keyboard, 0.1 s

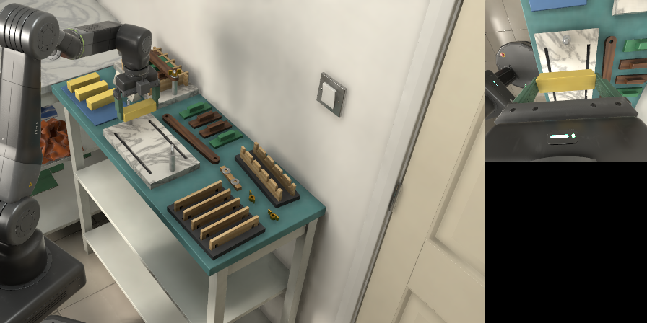R -220 1106 1447, 0 100 0, 79 0 61, 104. Base. Camera 1234, 5 66 75, 100 -7 0

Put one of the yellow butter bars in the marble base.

> d12 f10 s15 x6
